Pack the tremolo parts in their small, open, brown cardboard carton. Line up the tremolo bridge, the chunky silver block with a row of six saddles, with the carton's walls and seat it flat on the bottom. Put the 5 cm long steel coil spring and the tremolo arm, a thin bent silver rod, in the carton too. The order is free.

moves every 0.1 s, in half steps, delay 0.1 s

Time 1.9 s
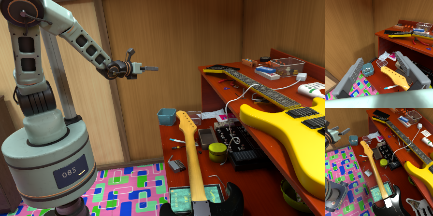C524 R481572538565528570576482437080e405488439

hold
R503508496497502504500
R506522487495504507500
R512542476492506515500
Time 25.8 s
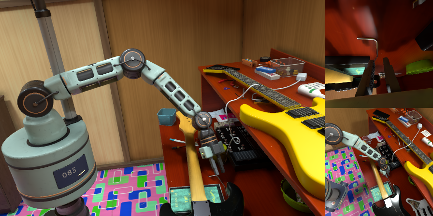C524 R545665448523581447592499539018e465557512

R504538488
R504544486
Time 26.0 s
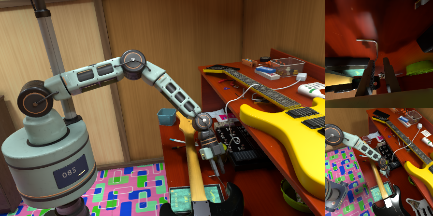C524 R546668447523581447592500539018e465559511

R502538490
R499528496
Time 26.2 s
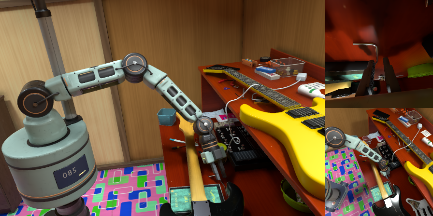C524 R546672446523581447592500539018e466563510

R498514498500500500500
R501506494
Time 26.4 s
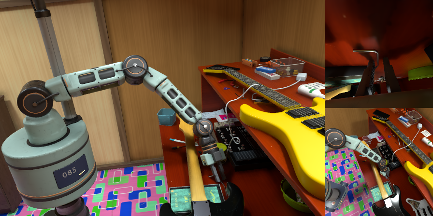C524 R546673447523581447592499539018e466564510

R501506494
R501504492500502500482
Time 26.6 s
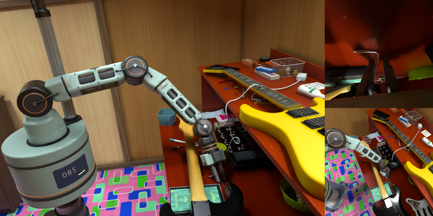C524 R546673447523581447592500539018e466564510

hold
hold
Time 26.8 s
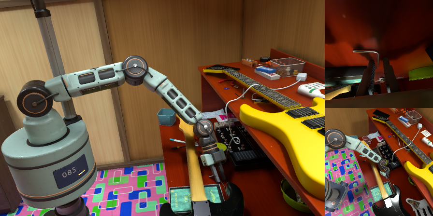C524 R546673446522582447592500538018e466564509

hold
hold
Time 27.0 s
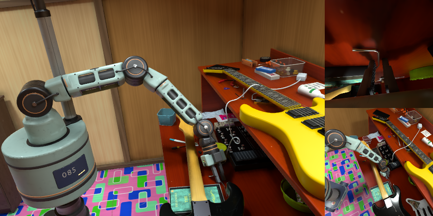C524 R546674445522581446593500538004e466565509

R499500504
R501500504
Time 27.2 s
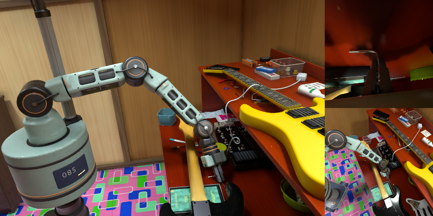C524 R546674445522581446593500538004e466565509

hold
hold
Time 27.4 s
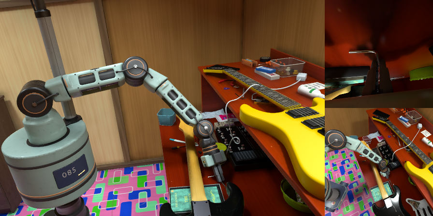C524 R546674446523581446592500538004e466565509

R500500502
hold
hold
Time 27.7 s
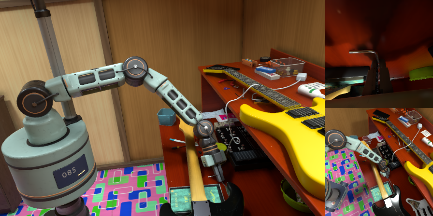C524 R546674446523581446592500538004e466565509

R498500500
hold
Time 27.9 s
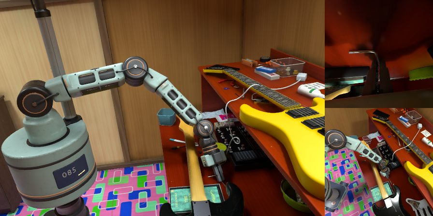C524 R546674446523581446592500538004e466565509

Re504492486
R498498500
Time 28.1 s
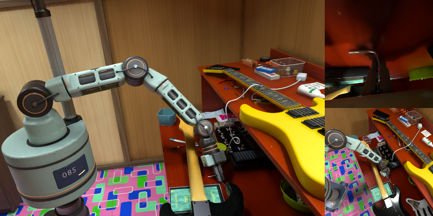C524 R546674446523581446592500538004e466564509

R498484502
R497464506502500498500
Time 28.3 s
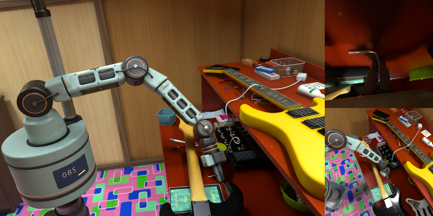C524 R546674446523581446592500538004e467563508

R495440519507500493500
R492424539514502490500
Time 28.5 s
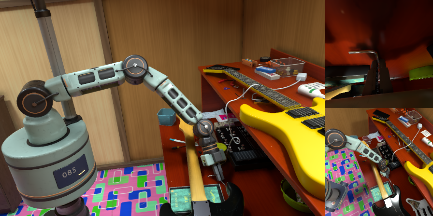C524 R546671446523581447592499538004e466559509

R490416565516504486500
R495414588515508484500
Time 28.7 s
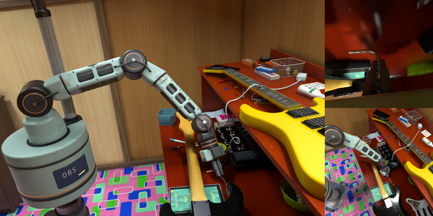C524 R545665450526583450592494538004e464551510

R499422611510514485500e461436559
R505432626508520487500e458464575
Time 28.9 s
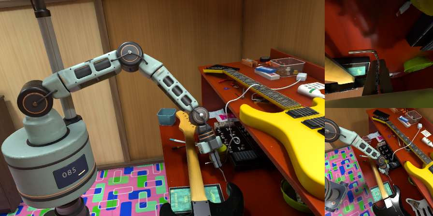C524 R545658457528584453593489536004e461545514

R510446635504524488500e459492585
R511456641502526488500e462514589
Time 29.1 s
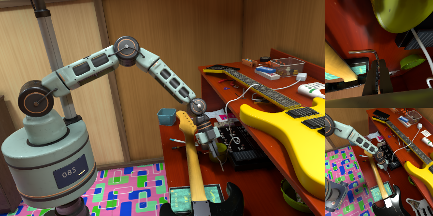C524 R545653467528584453594485530004e458543521

R506470645500526490500e462528589
R504480646500526490500e468532574
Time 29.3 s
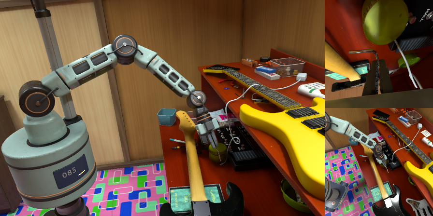C524 R547649478528583451596482523004e455545528

R500494648499526492500e480534552
R497506649499528492500e491536531
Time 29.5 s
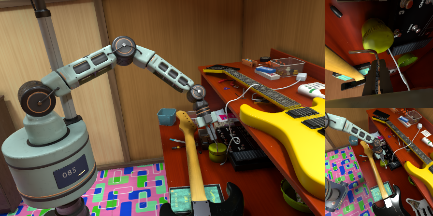C524 R547648490526582449596479516004e452548533

R498520647501528492500e501548520
R496530641503528492500e508560511
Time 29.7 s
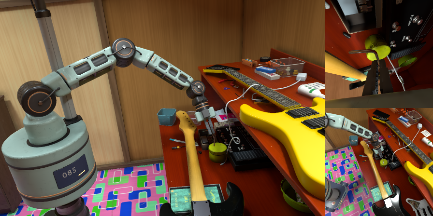C524 R547648499524582448597478510004e452549534

R497538625503526494500
R498540603505522495500
